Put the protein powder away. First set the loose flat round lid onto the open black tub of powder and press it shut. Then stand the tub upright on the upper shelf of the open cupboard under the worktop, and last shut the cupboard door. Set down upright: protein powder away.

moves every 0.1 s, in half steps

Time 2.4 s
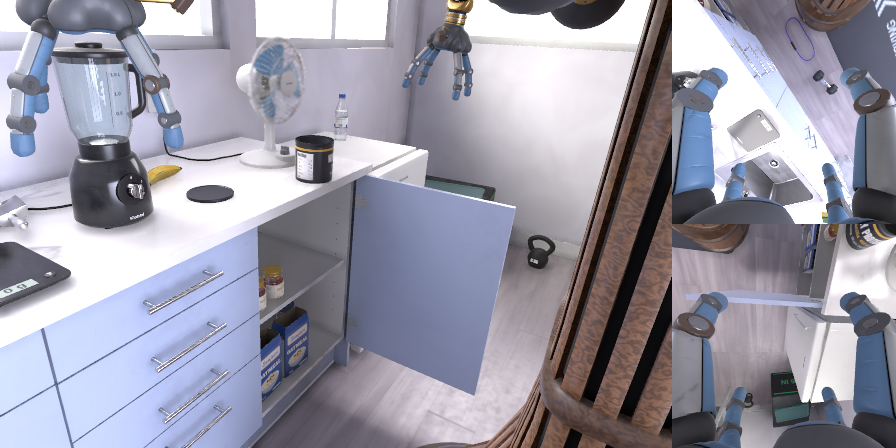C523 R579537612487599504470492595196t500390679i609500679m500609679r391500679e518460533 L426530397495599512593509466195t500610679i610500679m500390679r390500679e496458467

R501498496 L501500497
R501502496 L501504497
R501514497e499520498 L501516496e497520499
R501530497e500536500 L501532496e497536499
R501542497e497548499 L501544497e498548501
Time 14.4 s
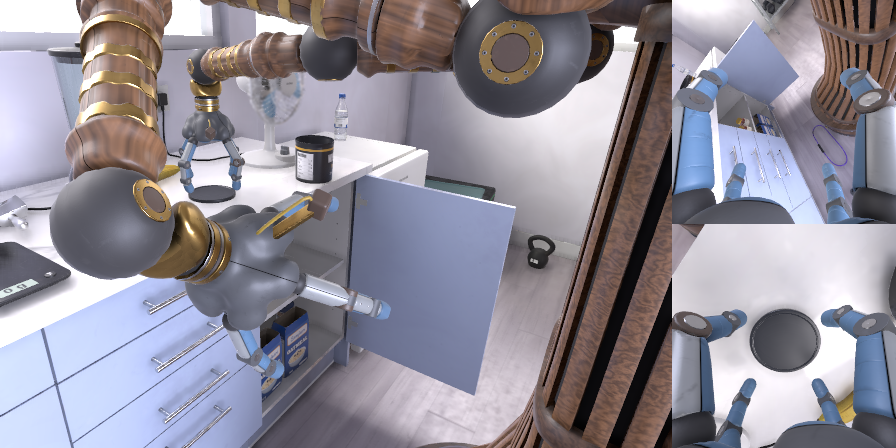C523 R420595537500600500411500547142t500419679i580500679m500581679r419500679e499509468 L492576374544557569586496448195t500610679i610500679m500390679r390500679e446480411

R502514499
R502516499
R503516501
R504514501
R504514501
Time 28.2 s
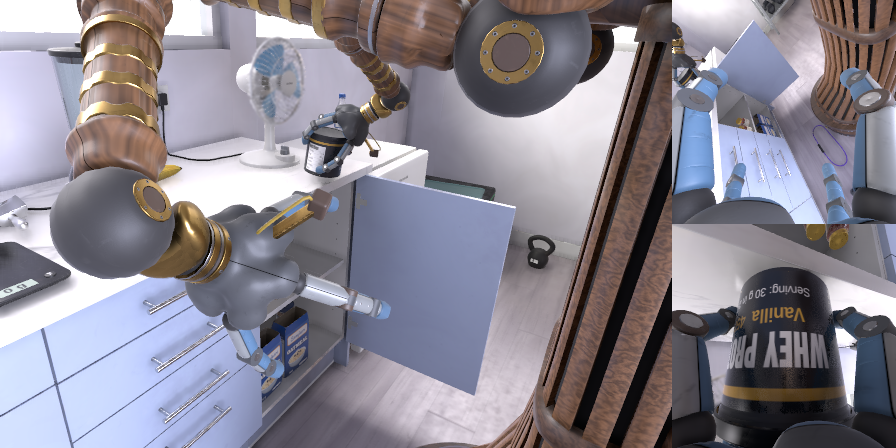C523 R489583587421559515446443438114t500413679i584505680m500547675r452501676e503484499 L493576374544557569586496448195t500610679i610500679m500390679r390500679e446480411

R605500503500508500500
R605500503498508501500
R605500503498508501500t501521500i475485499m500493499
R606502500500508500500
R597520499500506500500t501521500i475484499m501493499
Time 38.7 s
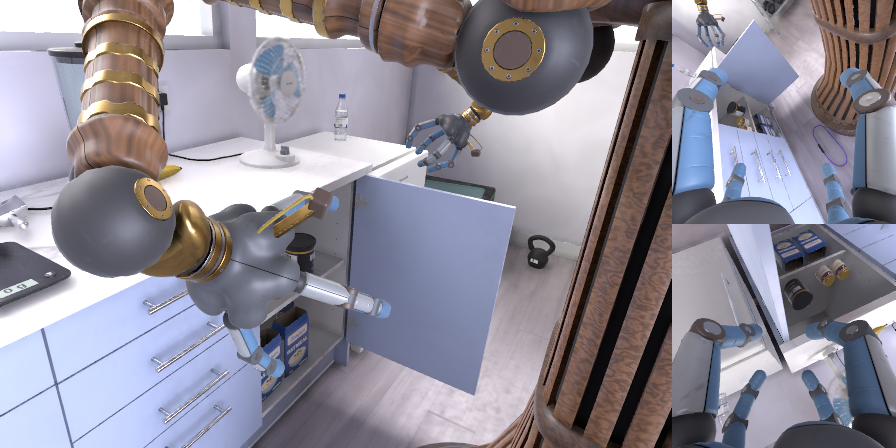C523 R575592615432572512427431499090t500445679i555500679m500555679r446500679e544491562 L493575375544557569586496448195t500610679i610500679m500390679r390500679e446480411

R567546557488498491500
R555568535492498495500
R545586513497500497500
R535596496499502498500
R529598485
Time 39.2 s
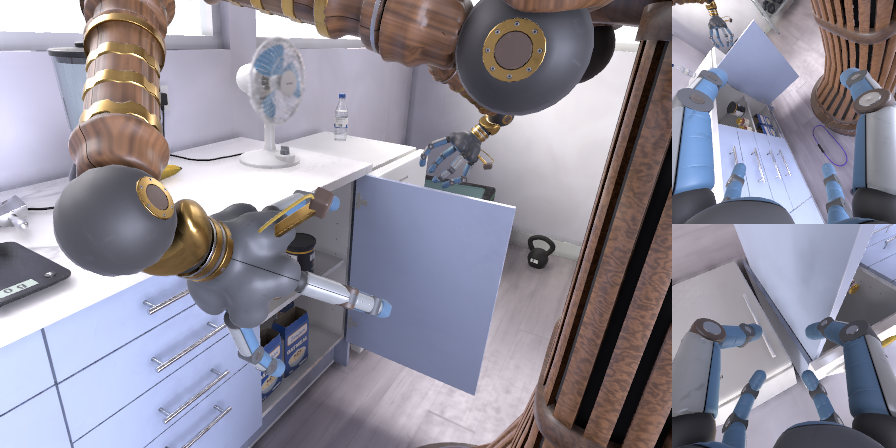C523 R589612624435576505424435503090t500445679i555500679m500555679r445500679e560507572 L493575375544557569586496448195t500610679i610500679m500390679r390500679e446480411

R525596480
R523590481e516580498
R518572485e508572493
R511550490
R506522494
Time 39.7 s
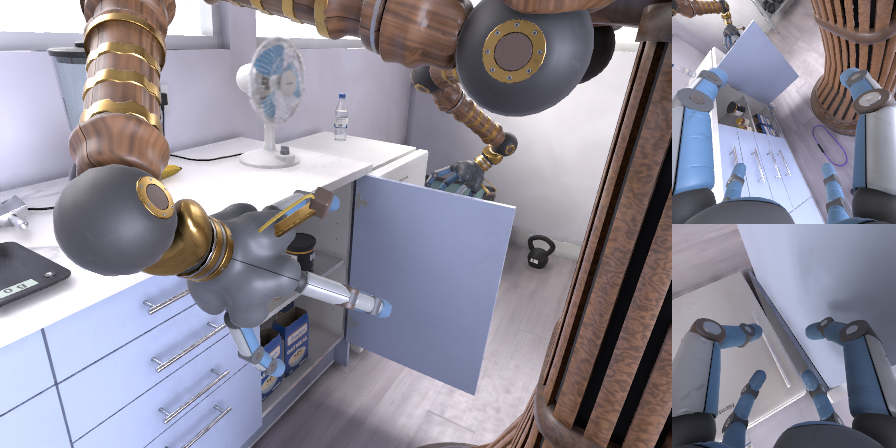C523 R595634621435576505425434503090t500445679i555500679m500555679r445500679e566524573 L493575375544557569586496448195t500610679i610500679m500390679r390500679e446480411

hold
hold
hold
R501498497
hold
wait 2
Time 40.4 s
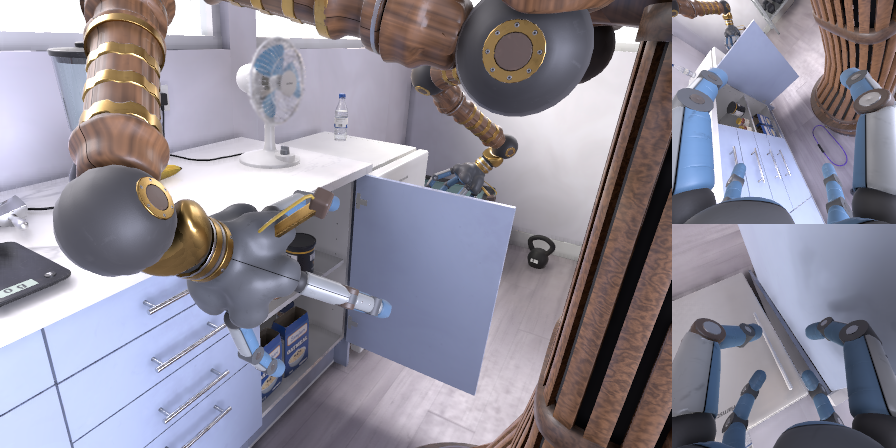C523 R595635620435576506424435503090t500445679i555500679m500555679r445500679e566525573 L493575375544557569586496448195t500610679i610500679m500390679r390500679e446480411

hold
R491498482500498500500
R484498467
R479498461503496501500
R478498457
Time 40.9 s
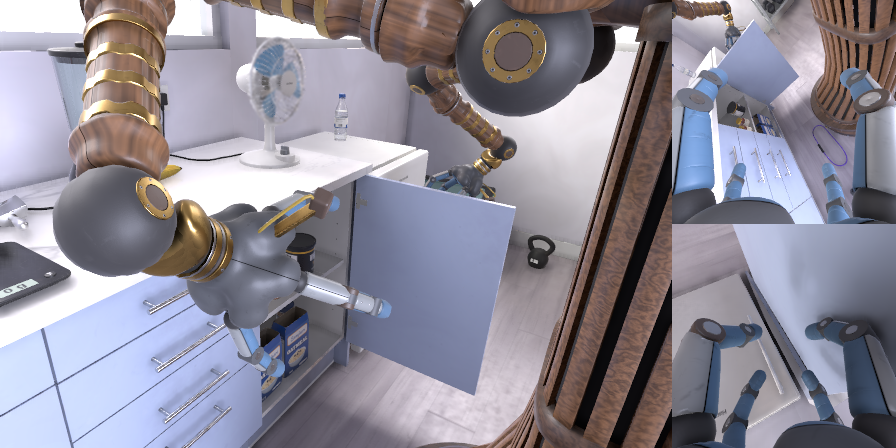C523 R592635614435576505424435501090t500445679i551499678m500555679r445500679e562525571 L493575375544557569586496448195t500610679i610500679m500390679r390500679e446480411

R477500453501496502500
R472502446501494502500i505501501
R466502436503490503500
R458504424506486504500e451508469
R451506418504484505500e449512465
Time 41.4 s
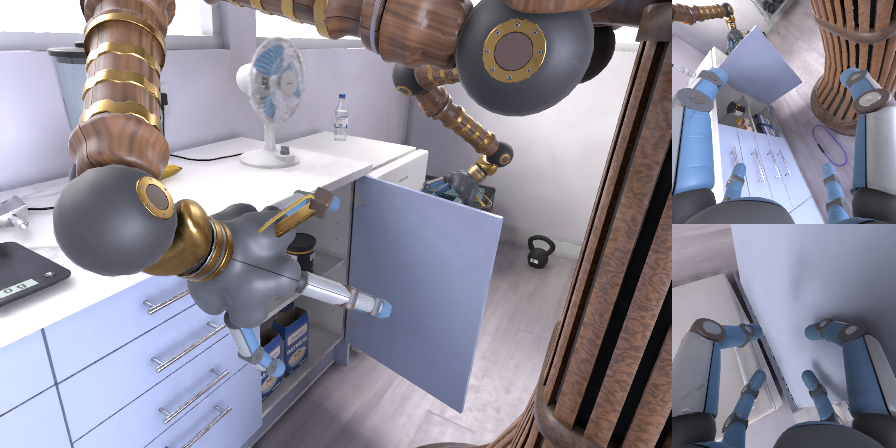C523 R582637597433574502426433493090t500445679i554500679m500555679r445500679e552525565 L493575375544557569586496448195t500610679i610500679m500390679r390500679e446480411

R447506417504484505500e451510464
R442506423505482507500i502500500e450510463
R437508427505480507500i500500499e449510459
R431508433506480506500m504502500
R426506437506482506500i499500500m501501500
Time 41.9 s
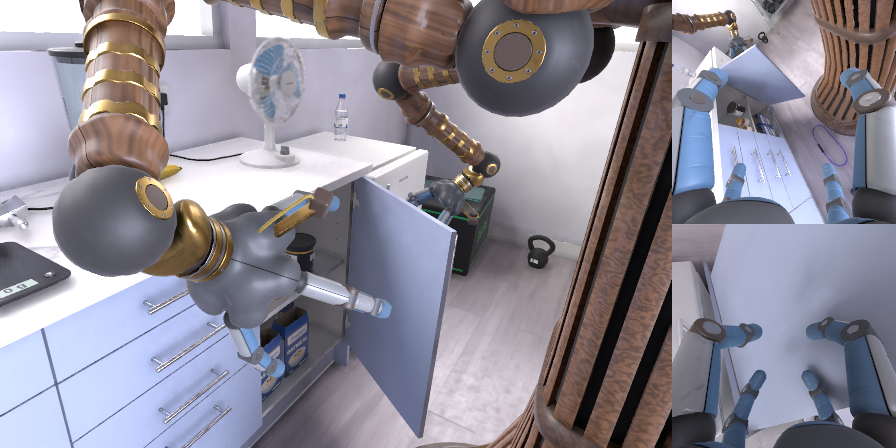C523 R565639577429570494433430477090t500445679i555500678m500555679r445500679e538527555 L493575374544557569586496448195t500610679i610500679m500390679r390500679e446480411

R423506445505482507500
R420506450505482507500
R417506458505482507500
R413506465505484507500e455492450
R411506471503484508500e456492450
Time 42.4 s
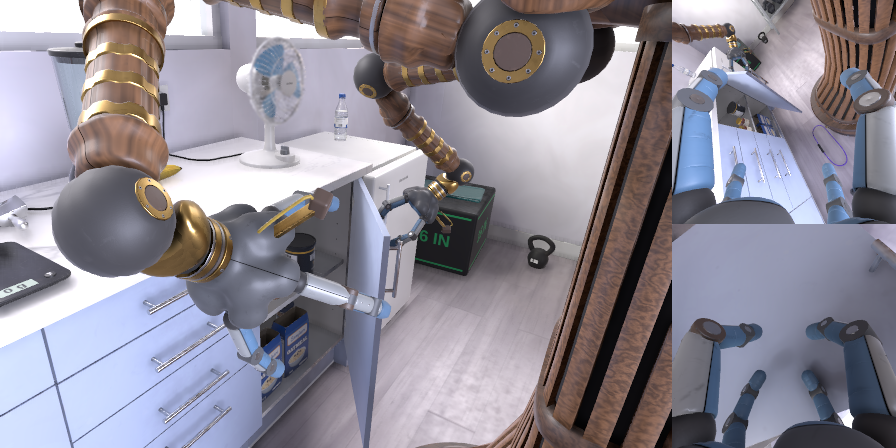C523 R541641564426566485442427464090t500445679i555500679m500554679r445500679e525525542 L493576374544557569586496448195t500610679i610500679m500390679r390500679e446480411

R410506475505484507500
R410506481505484507500
R413506489505484507500
R421506494504486505500
R427504497504486505500
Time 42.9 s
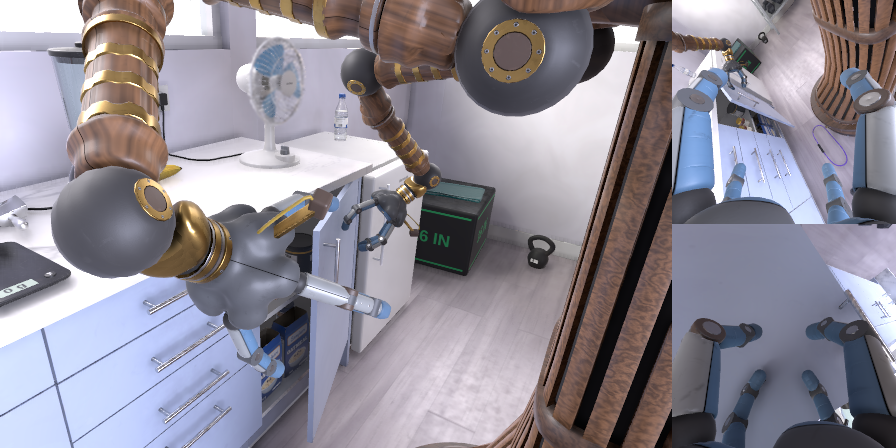C523 R517643560426562476452426453090t500445679i555500679m500555679r446499679e517522532 L493576374544557569586496448195t500610679i610500679m500390679r390500679e446480411

R439504501504488505500
R448504502502490506500
R457502505502492506500
R464502507503492503500
R468502505503494503500e493508486
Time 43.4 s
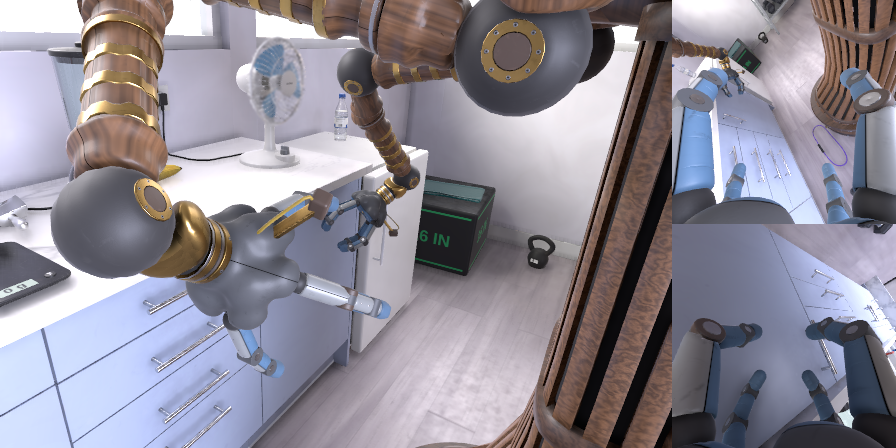C523 R504644561426560471460425447090t500445679i555500679m500555679r446500679e515522528 L493576374544557569586496448195t500610679i610500679m500390679r390500679e446480411

R472502504501496504500e493520479
R484500502501498502500e494518483
hold
hold
hold
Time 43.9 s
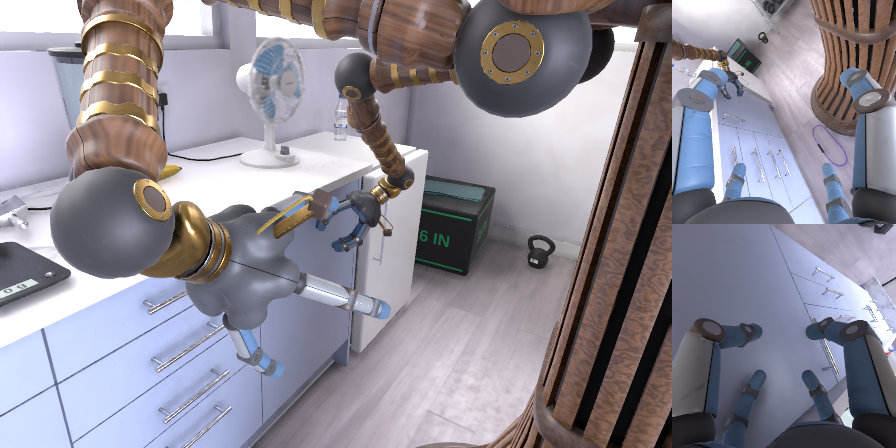C523 R501644561425559470462425446090t500445679i555500679m500555679r446500679e514525525 L493576374544557569586496448195t500610679i610500679m500390679r390500679e446480411

hold
hold
R503500501
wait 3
R514492493t500494500i506500500m500506500r494500500
R528486484t500489500i512500500m500512500r488500500
R540482475t500486500i514500500m500514500r485500500
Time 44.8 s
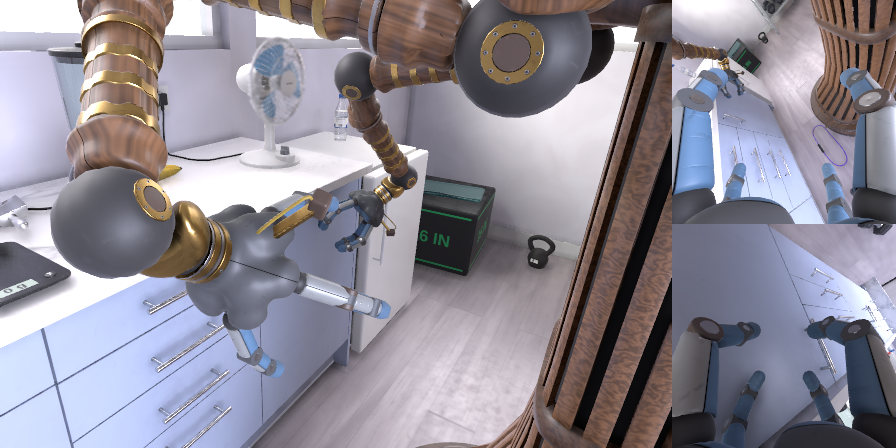C523 R504643560425560470461425446100t500440679i559500679m500559679r441500679e514524525 L493576374544557569586496448195t500610679i610500679m500390679r390500679e446480411

R547480470
R549478470i506500500
R547478470
R540482475
R532486482
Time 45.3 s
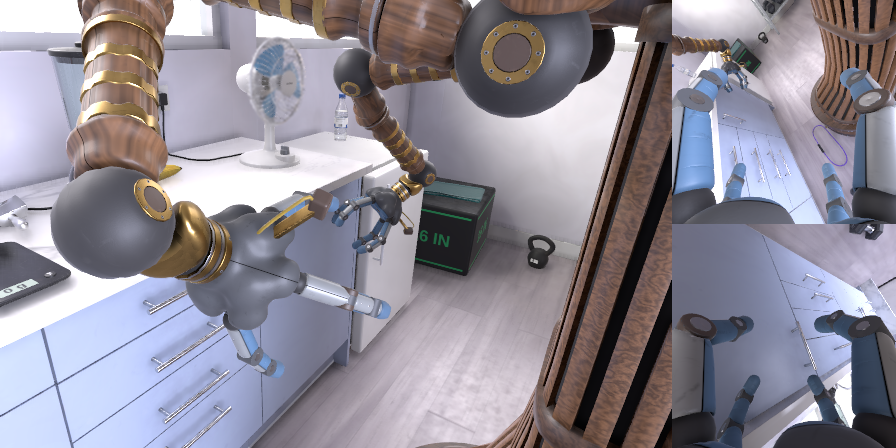C523 R516638553425560471461425446119t500430679i569500679m500569679r430500679e513522525 L493576374544557569586496448195t500610679i610500679m500390679r390500679e446480411

R517492489
hold
R502500499
hold
hold
